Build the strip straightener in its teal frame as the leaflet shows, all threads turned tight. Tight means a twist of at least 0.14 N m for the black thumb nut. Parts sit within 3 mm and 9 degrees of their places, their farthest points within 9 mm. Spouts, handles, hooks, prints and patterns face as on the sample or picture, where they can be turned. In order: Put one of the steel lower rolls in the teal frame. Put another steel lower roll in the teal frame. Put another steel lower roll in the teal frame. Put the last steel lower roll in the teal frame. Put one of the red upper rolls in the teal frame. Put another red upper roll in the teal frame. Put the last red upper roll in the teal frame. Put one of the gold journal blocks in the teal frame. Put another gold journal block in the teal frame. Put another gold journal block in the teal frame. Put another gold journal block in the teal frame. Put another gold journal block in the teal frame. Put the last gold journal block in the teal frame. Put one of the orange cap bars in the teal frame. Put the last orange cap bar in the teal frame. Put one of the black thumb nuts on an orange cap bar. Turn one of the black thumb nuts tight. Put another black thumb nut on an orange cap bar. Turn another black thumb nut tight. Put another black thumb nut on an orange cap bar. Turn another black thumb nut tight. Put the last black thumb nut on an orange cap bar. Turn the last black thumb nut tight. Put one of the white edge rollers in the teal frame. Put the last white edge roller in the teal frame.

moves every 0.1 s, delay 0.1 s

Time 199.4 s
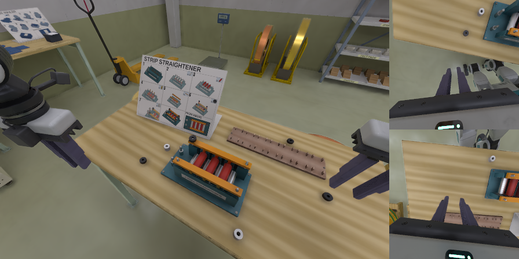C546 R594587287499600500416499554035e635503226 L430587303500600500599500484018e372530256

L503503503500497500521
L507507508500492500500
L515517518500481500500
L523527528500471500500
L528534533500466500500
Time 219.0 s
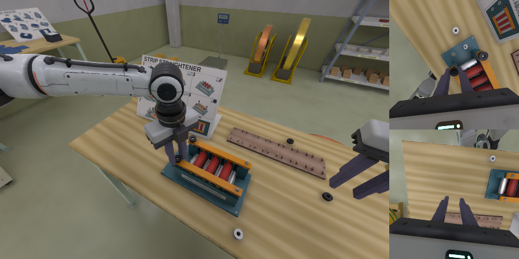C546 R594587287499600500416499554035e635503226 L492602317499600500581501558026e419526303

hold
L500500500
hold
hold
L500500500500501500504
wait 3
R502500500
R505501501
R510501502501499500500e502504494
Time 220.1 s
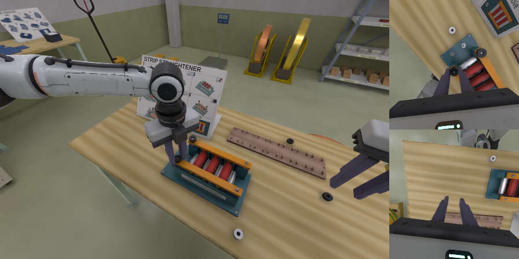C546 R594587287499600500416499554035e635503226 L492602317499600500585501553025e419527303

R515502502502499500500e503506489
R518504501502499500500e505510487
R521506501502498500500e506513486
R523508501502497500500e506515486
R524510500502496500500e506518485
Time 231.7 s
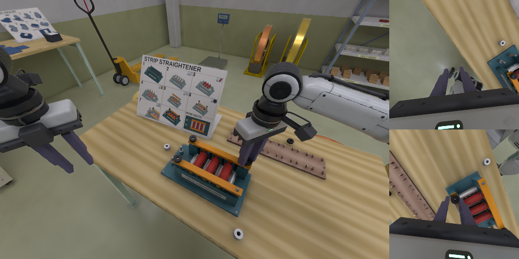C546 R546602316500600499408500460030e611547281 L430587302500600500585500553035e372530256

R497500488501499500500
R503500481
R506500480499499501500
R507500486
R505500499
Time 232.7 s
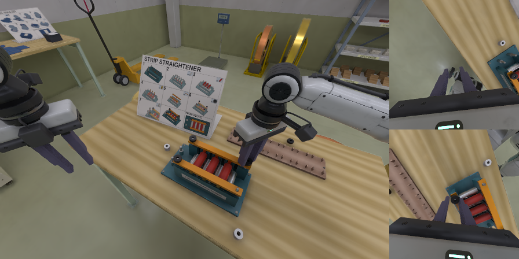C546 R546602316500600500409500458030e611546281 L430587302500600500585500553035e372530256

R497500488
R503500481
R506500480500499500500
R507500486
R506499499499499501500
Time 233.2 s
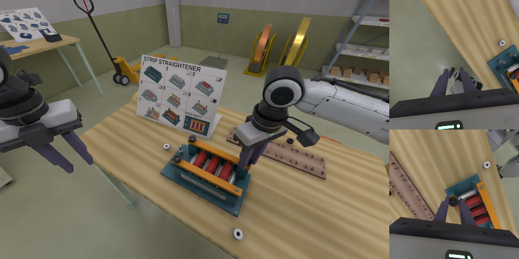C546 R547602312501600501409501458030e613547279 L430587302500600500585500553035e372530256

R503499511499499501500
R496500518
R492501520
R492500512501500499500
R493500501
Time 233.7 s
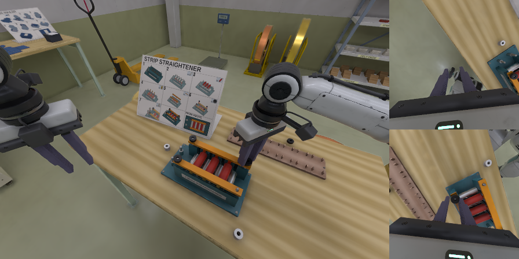C546 R547602316500600499410499456030e611547281 L430587302500600500585500553035e372530256

R495500497500499500500
hold
R499500499500500500500
hold
hold
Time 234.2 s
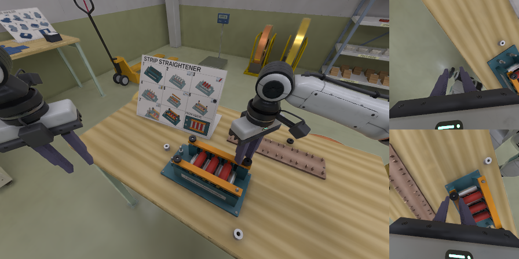C546 R544602317501600500410501456030e609547282 L430587302500600500585500553035e372530256

R501501490
R505501481
R507500479499499501500
R508500486
R505500499499499501500
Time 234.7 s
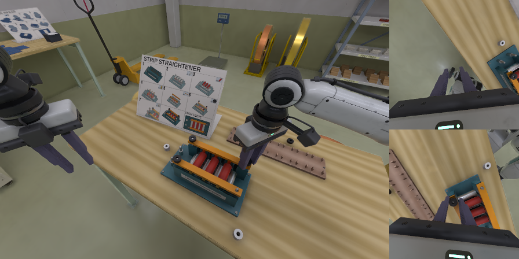C546 R547602312501600501410501455030e613547279 L430587302500600500585500553035e372530256

R502500511
R496500518500499500500
R492500519
R491500512e489495509
R493500501
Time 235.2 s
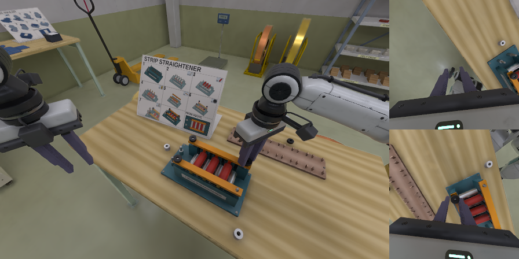C546 R546602316500600499411500454030e611547281 L430587302500600500585500553035e372530256

R498500488500499500500
R504500481 L500500500
R507500481
R508500486
R506500499
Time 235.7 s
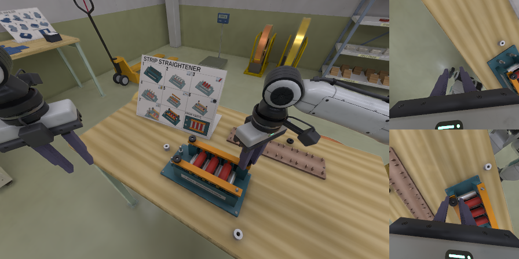C546 R547602312501600500412501453030e613547279 L430587302500600500585500553035e372530256

R503500511500499500500
R495500517500499500500
R491500519
R491500512500500500500
R493500501
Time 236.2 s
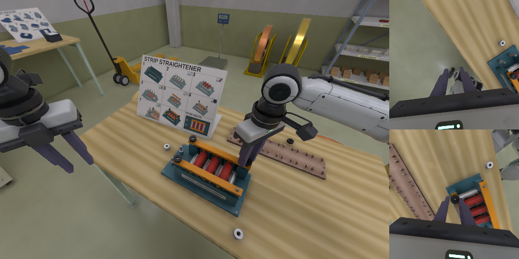C546 R546602316500600499412500452030e611547281 L430587302500600500585500553035e372530256

R498500488501499500500
R505500481
R508500481
R508500487499499501500
R506500499499499500500
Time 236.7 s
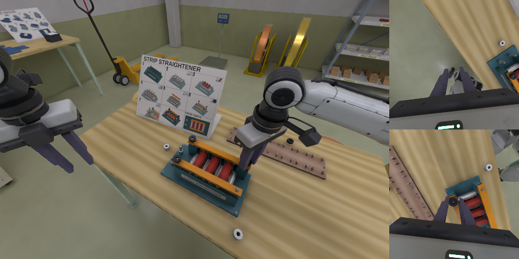C546 R547602312501600501413501451030e613547279 L430587302500600500585500553035e372530256

R502500511
R495500518
R491500519500500500500
R491500511
R493500500501499500500
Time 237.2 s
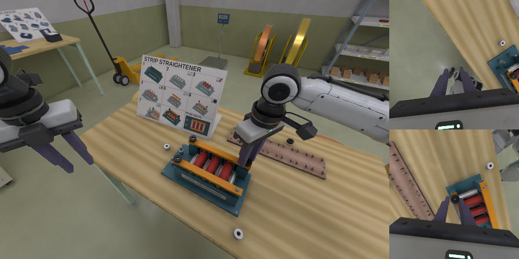C546 R546603316500600499413500450030e611547281 L430587302500600500585500553035e372530256

R498500488
R505500481
R508500480499499500500
R509500487
R506500500
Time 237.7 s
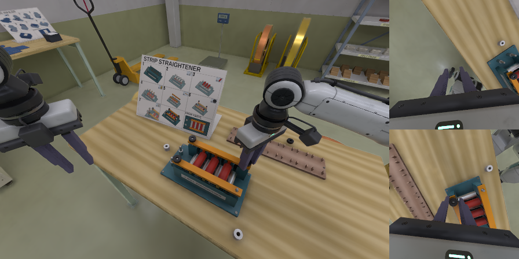C546 R547603312501600501414501449030e613547279 L430587302500600500585500553035e372530256

R502500511
R495500515500499500500
R492500514e491497508
R495499505501500500500e496496504
R500499495
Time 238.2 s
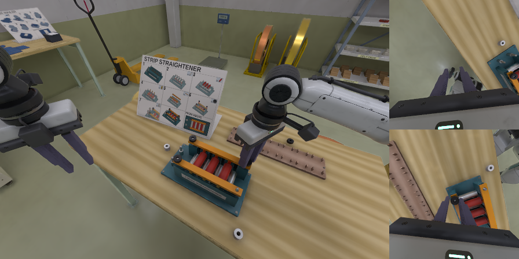C546 R547603315501600500415500448030e611547281 L430587302500600500585500553035e372530256

R502500493
hold
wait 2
R500500500500500500491
hold
hold
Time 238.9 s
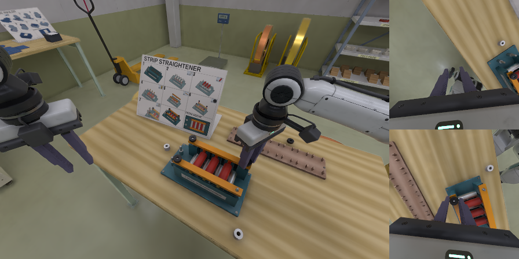C546 R547602314501600500415501448030e612546280 L430587302500600500585500553035e372530256

hold
hold
hold
R499500500500504500493
R499500500500512500504
R499500500500520500500
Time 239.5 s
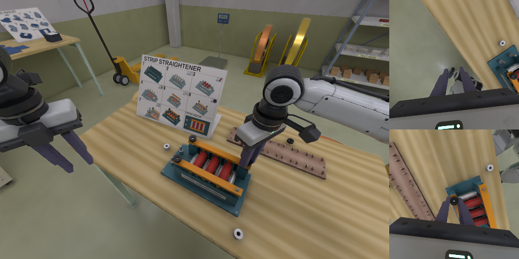C546 R547602314501600500413501450025e612547280 L430587302500600500585500553035e372530256

R499500500500527500500
R499500500500526500500
R500500500500498500500
hold
R500500499500495500500
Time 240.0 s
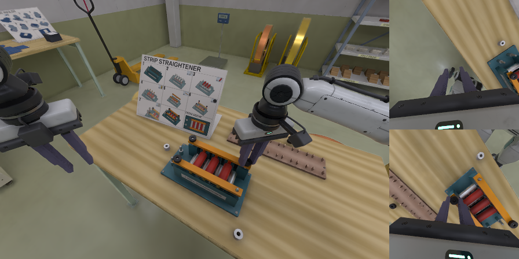C546 R547602314501600500403501475025e612547280 L430587302500600500585500553035e372530256

hold
hold
R500500497500515500500
R500499497500531500500
R500499496500534500500
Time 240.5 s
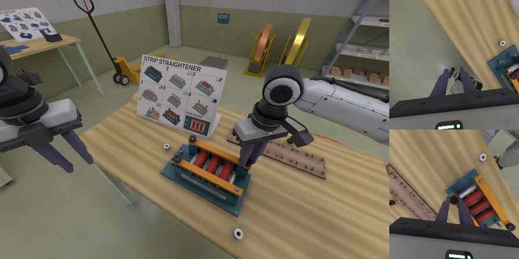C546 R547602314501600500402501480025e612548280 L430587302500600500585500553035e372530256

R499499498500532500500
R499499499500521500500
hold
hold
R499499500500501500510
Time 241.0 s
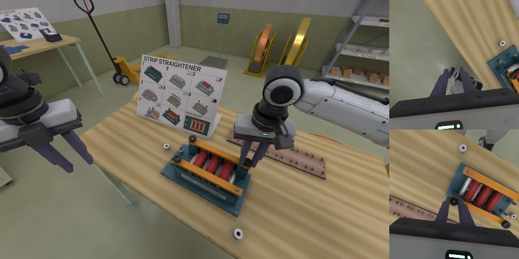C546 R547602313501600500402501521025e612549280 L430587302500600500585500553035e372530256

hold
hold
hold
hold
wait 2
R500495499
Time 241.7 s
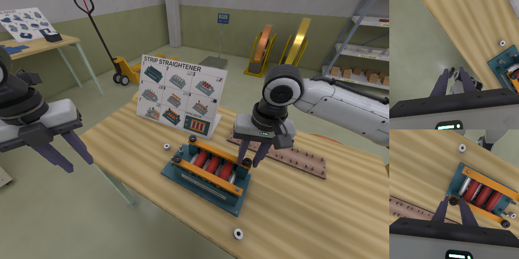C546 R547602313501600500402501522035e612549280 L430587302500600500585500553035e372530256

R501489500500500500504e501491501
R503484502e504483500
R508483505500498500500e505480499
R520488513500495500500e511486493
R532496522500493501500
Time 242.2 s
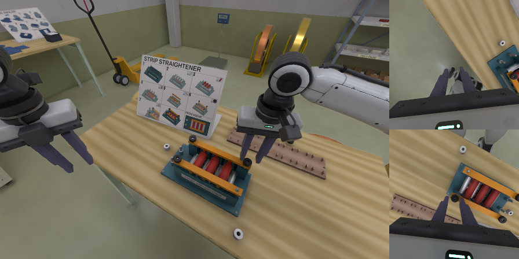C546 R548596314501600500402501520039e613542280 L430587302500600500585500553035e372530256

R541499528500491501500
R546500531500489500500
R548500532500488500500
R549502533500488500500
R549506532501489499500
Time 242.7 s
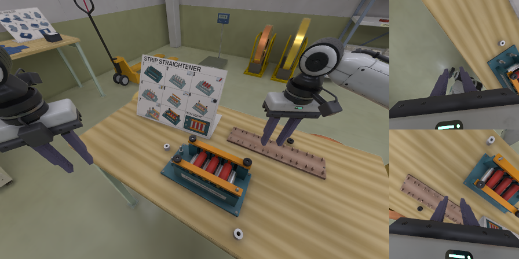C546 R571595329499600499400499502039e620541274 L430587302500600500585500553035e372530256

R547512531501489499500
R544521530501489499500
R541529529501490499500e494504505
R539535527501491499500e490508509
R537536526501491500500e485513512
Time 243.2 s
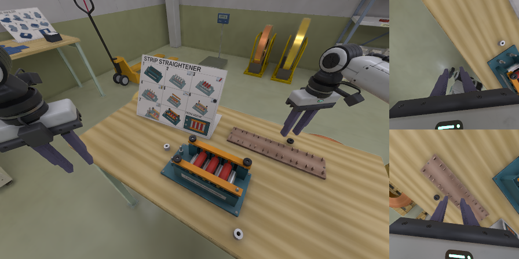C546 R596604346499600499402499482039e619542275 L430587302500600500585500553035e372530256

R530535521501492500500
R522531516501494499500
R512520510
R503510504
R500504501
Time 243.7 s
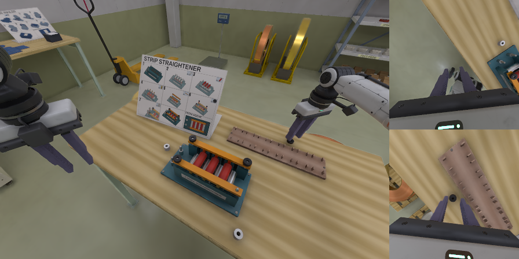C546 R611620356499600499404499471039e610548281 L430587302500600500585500553035e372530256

hold
hold
R499501500
hold
hold
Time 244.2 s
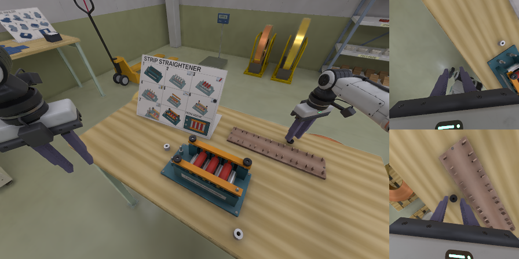C546 R611621356500600500404500471039e610548281 L430587302500600500585500553035e372530256

hold
R500503500
R500507500
R500511500
R500513500
R500510500
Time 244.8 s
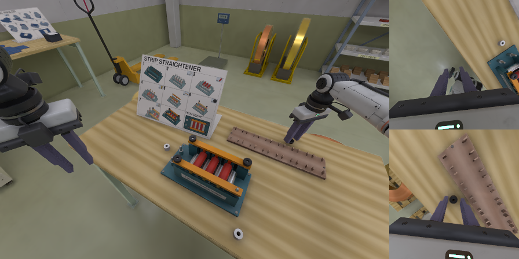C546 R611625356500600500404500470039e610550281 L430587302500600500585500553035e372530256

R500506500
R500503500
R500502500
hold
hold
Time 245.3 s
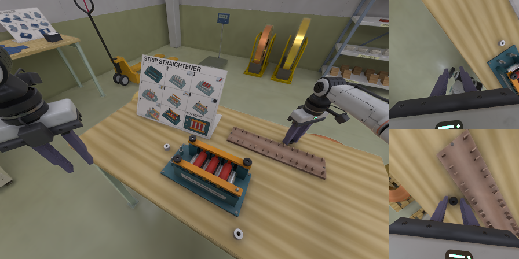C546 R611627356500600500404500471039e609551281 L430587302500600500585500553035e372530256

R500500500500500500461
hold
hold
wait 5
R500496500
R499489499500499500500
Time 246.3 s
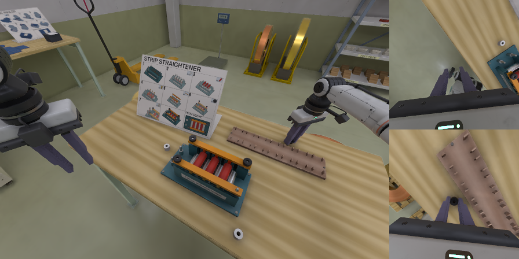C546 R611627356500600500404500470025e609551281 L430587302500600500585500553035e372530256

R494475495500496500500
R488463489500491500500
R479457482500485500500
R471457476499480500500e519483485
R466460472499477501500
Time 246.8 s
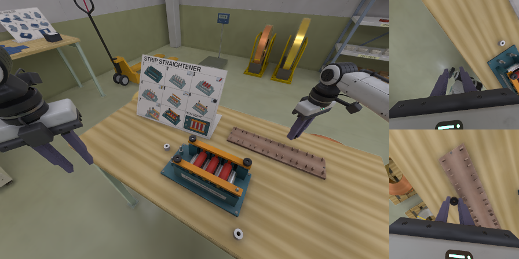C546 R605612351500600501409501458025e616546276 L430587302500600500585500553035e372530256

R463464469499475501500
R460471466499473500500
R457480464498470500500
R455490462498469501500
R453497461499468501500
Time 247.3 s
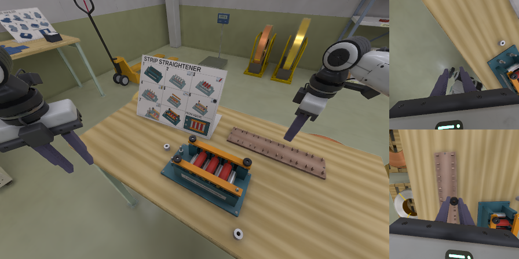C546 R587596336501600501436501423025e623541271 L430587302500600500585500553035e372530256

R452501461499467501500e497501503
R452501461498467501500e494499507
R452501461499468500500
R452501461499468500500
R452500462499468501500
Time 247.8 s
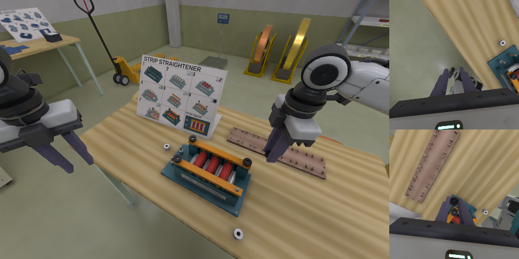C546 R559594312501600501497501400025e621541273 L430587302500600500585500553035e372530256

R454501463499469501500
R461504467499473501500
R469507474499478500500
R481508485499487500500
R492508494499495501500
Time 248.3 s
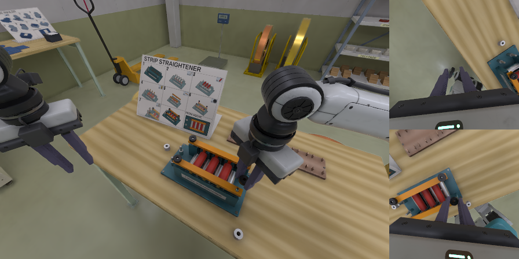C546 R537596294501600500549500413025e609543283 L430587302500600500585500553035e372530256

R498506498
R500503499
R499501500
hold
R500501500500499500500
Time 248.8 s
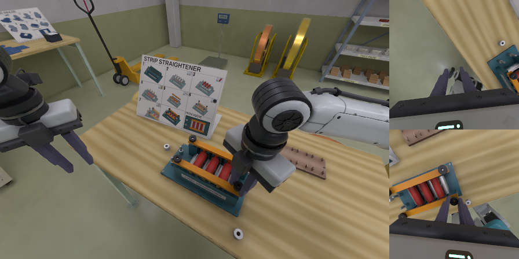C546 R535598292500600499553500415025e608545283 L430587302500600500585500553035e372530256

hold
hold
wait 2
R500501500501500499500
R500502500
R500503500
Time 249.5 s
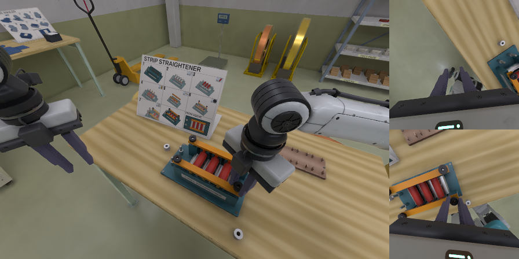C546 R535599292500600500554500416025e608545283 L430587302500600500585500553035e372530256

R500503499
R501504500
R500504500
R500505500
R500506500
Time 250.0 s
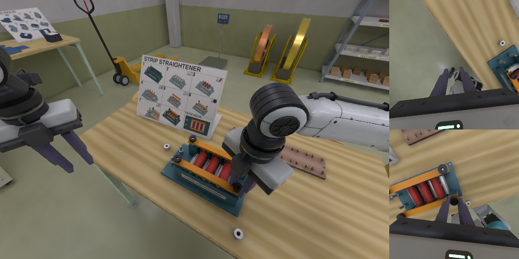C546 R535600292501600501554500416025e608545284 L430587302500600500585500553035e372530256

R500500500
hold
hold
hold
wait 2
R501499500
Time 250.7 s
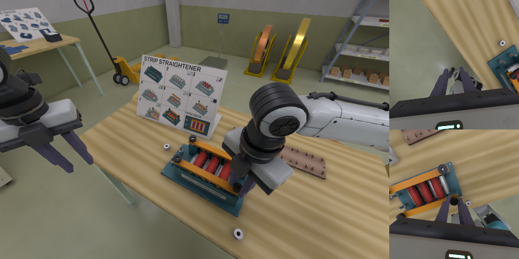C546 R535600292501600500554500416025e608545283 L430587302500600500585500553035e372530256

R501498500
R500498500
R500498500
hold
R500499500
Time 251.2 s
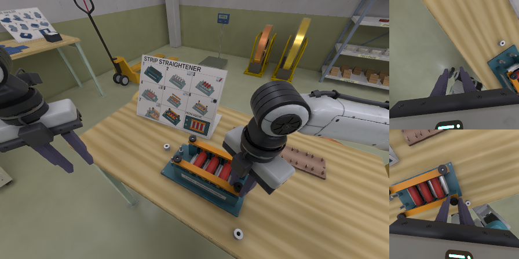C546 R535599292501600500554500416025e608545283 L430587302500600500585500553035e372530256

hold
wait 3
R500500501500500501500
R500501501
R500503500
R500504500
